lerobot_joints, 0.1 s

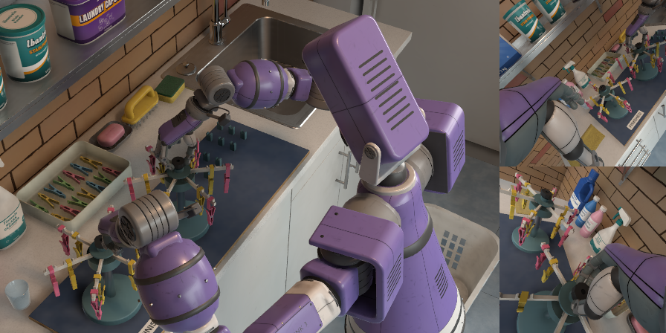R joints 86 32 -66 91 73 -71 11, 529 -42 230, -1 -1 -100, 71 70 -2, 24, tips 15 27 124, 23 66 125, 6 67 125, -11 43 56. L joints 91 82 -29 101 102 -105 1, 328 399 449, 0 0 -100, -92 39 0, 90, tips 15 6 124, 23 -99 125, 6 -99 125, -10 -40 66. Torso joints 533. Base. Camera -262 1072 1477, 35 -65 -68, -88 -48 1
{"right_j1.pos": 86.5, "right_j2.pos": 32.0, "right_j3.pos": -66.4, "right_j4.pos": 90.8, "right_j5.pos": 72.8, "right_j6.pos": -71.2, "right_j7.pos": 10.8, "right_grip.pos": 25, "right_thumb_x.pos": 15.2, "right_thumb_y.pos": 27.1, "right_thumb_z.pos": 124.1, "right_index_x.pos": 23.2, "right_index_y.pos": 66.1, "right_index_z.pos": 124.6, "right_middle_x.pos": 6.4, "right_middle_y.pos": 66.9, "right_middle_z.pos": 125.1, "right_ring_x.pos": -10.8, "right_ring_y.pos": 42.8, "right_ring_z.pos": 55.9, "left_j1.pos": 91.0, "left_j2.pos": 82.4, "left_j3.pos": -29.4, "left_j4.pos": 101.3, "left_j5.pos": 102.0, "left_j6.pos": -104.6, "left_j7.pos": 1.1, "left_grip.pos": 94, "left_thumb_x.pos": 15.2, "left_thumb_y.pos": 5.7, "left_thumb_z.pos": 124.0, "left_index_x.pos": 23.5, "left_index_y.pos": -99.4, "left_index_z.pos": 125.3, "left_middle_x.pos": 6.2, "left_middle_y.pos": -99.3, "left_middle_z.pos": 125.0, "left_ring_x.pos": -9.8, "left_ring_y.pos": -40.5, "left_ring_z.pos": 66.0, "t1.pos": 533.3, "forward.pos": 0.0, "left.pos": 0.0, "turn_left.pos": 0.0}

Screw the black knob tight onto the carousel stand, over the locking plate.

{"right_j1.pos": 87.7, "right_j2.pos": 29.9, "right_j3.pos": -69.6, "right_j4.pos": 97.4, "right_j5.pos": 55.5, "right_j6.pos": -81.0, "right_j7.pos": 47.0, "right_grip.pos": 10, "right_thumb_x.pos": 16.8, "right_thumb_y.pos": 44.4, "right_thumb_z.pos": 119.2, "right_index_x.pos": 22.1, "right_index_y.pos": 58.0, "right_index_z.pos": 122.3, "right_middle_x.pos": 6.1, "right_middle_y.pos": 58.0, "right_middle_z.pos": 122.2, "right_ring_x.pos": -10.8, "right_ring_y.pos": 42.9, "right_ring_z.pos": 55.9, "left_j1.pos": 91.0, "left_j2.pos": 82.3, "left_j3.pos": -29.4, "left_j4.pos": 101.3, "left_j5.pos": 101.9, "left_j6.pos": -104.7, "left_j7.pos": 1.1, "left_grip.pos": 94, "left_thumb_x.pos": 15.2, "left_thumb_y.pos": 5.6, "left_thumb_z.pos": 124.0, "left_index_x.pos": 23.5, "left_index_y.pos": -99.0, "left_index_z.pos": 125.7, "left_middle_x.pos": 6.1, "left_middle_y.pos": -99.6, "left_middle_z.pos": 125.7, "left_ring_x.pos": -9.8, "left_ring_y.pos": -40.6, "left_ring_z.pos": 66.3, "t1.pos": 533.1, "forward.pos": 0.0, "left.pos": -0.1, "turn_left.pos": 0.0}
